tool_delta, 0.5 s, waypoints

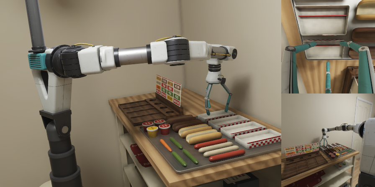R 331 445 1390, -2 100 8, -96 -4 26, 96, tips 0 -54 200, 47 27 200, -47 27 200. Base. Camera 504, -2 23 97, 100 10 0

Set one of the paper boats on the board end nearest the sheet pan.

R490502533500500499501t500500500i500500500m500500500 B500500500
